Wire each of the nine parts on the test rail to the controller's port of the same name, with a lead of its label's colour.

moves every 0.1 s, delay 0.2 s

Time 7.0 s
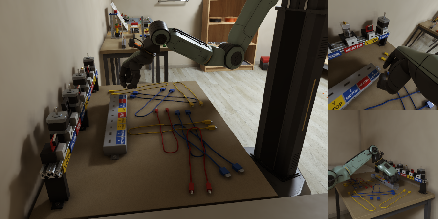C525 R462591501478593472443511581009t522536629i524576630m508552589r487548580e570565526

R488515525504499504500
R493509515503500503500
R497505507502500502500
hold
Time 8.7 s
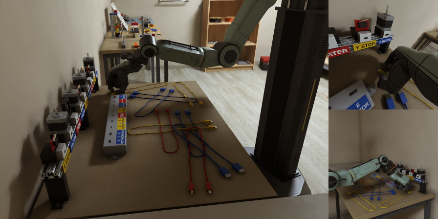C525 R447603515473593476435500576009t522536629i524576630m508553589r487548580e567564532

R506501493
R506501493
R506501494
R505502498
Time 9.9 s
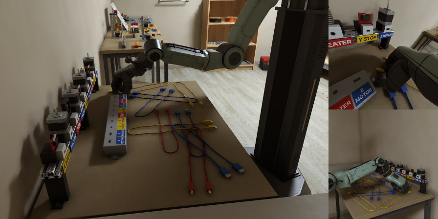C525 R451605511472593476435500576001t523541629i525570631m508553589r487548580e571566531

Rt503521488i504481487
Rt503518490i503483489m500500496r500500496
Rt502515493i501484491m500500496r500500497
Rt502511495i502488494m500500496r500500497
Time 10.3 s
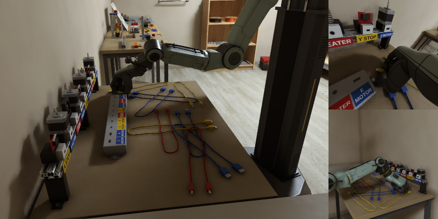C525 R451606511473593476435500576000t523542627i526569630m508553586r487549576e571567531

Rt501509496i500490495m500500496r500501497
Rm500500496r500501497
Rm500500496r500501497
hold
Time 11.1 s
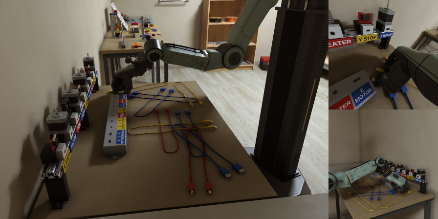C525 R451605511473593476435500576000t522541628i524568631m508553577r487550569e571566531

R513477496i501493496
R520470493t501507497
R529465488t501508497i501492496
R536465483t501509496i502491495
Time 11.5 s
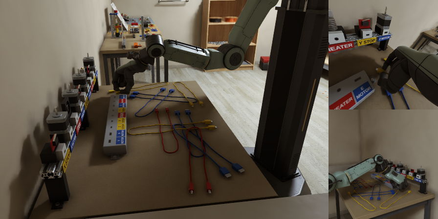C525 R454600511472593476435500576001t523542628i525569631m508554576r486551567e572567531

R540475474t502511495i502489494
R542486465t502512495i502488493
R542493460501499499500t502514494i503487492
R538495460502498500500t502515493i503485491
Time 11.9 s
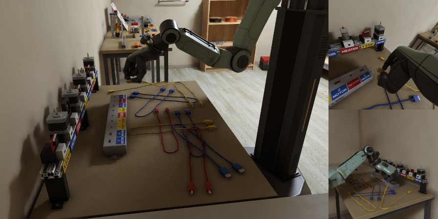C525 R469586503472593476435500576001t523542628i524568631m508554576r486552567e579570529

R525497468505492502500
R510498477510486504500
R498499484514481506500t502513494i498487492
R492500488516477508500t502510495i497489493m500500499
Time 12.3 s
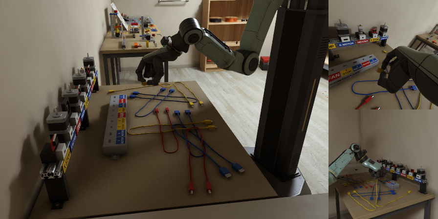C525 R485583487471593479431495572000t523542628i529568631m508554576r486552567e587572525

R490500490516476508500t503512494i500487492
R490499490516476509500t503514493
R490499491516476509500t502515493i502486491
R489499491516476509500t502516493i499484491
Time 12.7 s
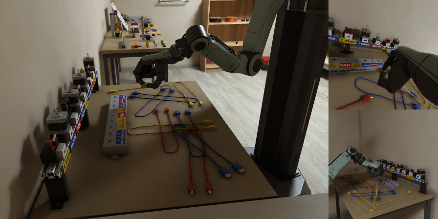C525 R482583482466594491414473543000t523542628i525568631m508554575r486552567e591573526

R489500491516477510500i499484490m500500501
R490501491516477511500
R490500491517477511500
R490500491517477510500
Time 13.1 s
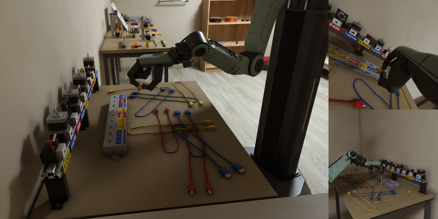C525 R477582478456590500410456502000t522542628i527568631m508554575r486552567e594575530

R490501491517478510500
R490501491516479510500
R491500492515481509500
R492499492514483509500
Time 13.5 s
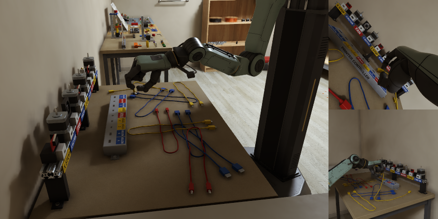C525 R472582474441581505425448460000t523542629i528568631m508554576r486552567e596575533

R492500492513483508500t504516492
R492501493513484508500
R492500493513485508500
R493501493513485508500
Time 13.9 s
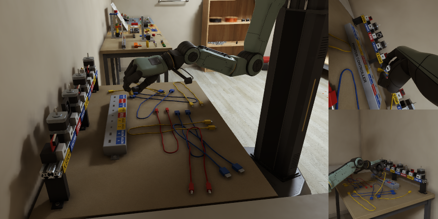C525 R468582470430571505447452430000t523542629i528568631m508554576r486552567e594575533

R492500493513485509500
R492501493513485509500
R492501493513485509500
R493502493512485510500
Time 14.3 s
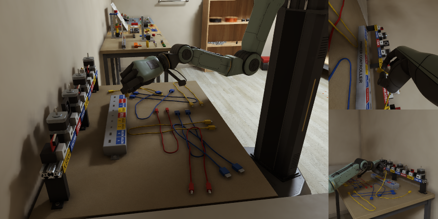C525 R464581467420560501470462412000t523542629i528568631m508554576r486552567e591574533

R493502493512485511500
R492504494512486511500
R490505493512486512500
R488508494509489510500
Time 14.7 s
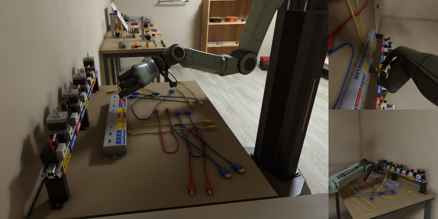C525 R460582463412548493496478403000t523542629i528568631m508554576r486552567e586573533

R488513496505493506500
R490513498503496503500t504514494i500485491
R494509499t500510495i499489494m500500499
R498504500t500508497i500491496
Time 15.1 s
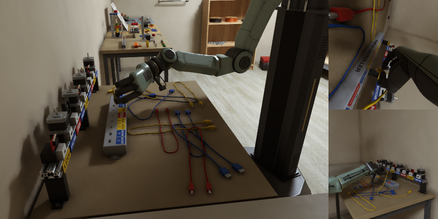C525 R455585460408536484514491401000t523542629i528568631m508554576r486552567e581571532

R500501500t499508496
R500500500
hold
hold
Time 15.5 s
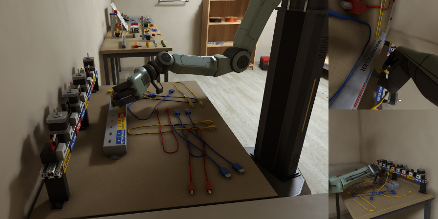C525 R454587460408536483516493402000t523542629i525568632m508554575r486552567e579570531

R500502500
R501505501501499501500
R501505501
R500505501
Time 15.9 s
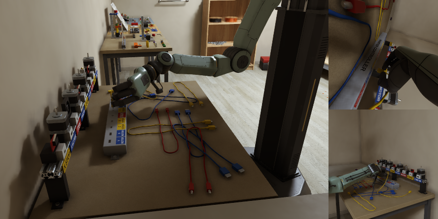C525 R454588460408536483516493401000t522542629i525568632m508554575r486552567e579570531

R500503500
R500502500
R499502499
hold
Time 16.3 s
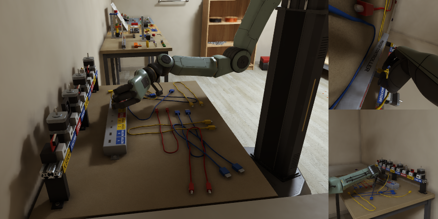C525 R454590460408535482516494402000t522542629i525568632m508554575r486552567e579570532

R499502499t501509496i501490495m500500501
Rt502511495i502489494
R499503500t502512495i502487493
R500504500t503514494i503486492
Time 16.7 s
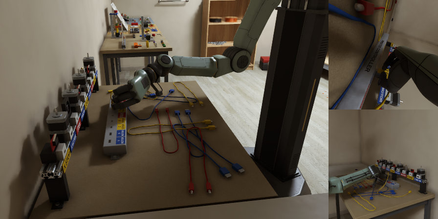C525 R453590460408535482516493402000t521542629i525568632m508554575r486552567e579570531

R500505500t503515493i503485491
R500506500t503517491i503483489
R500506501
hold
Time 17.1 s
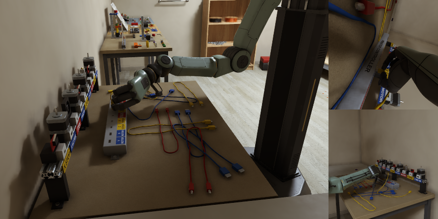C525 R453590460408535482516493402000t521543629i527568632m508554576r486552567e579570531

Rt505516492
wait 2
R500503500
R500501500
R500500501
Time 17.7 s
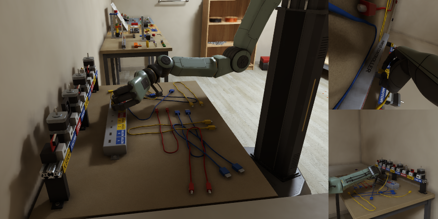C525 R454591460408535482516493402000t519543628i526569632m508554576r486552567e579570531

R500498501
R500497501
R499496500t504515493i502484491
R499495500t503511495i501488494m500500499
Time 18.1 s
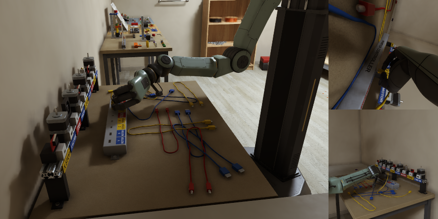C525 R454590460408535482516494402000t520543629i526568632m508554576r486552567e579570532

R500494500t503508496i502491495
R500494500i502490495
R500495500
R500497500t502509496
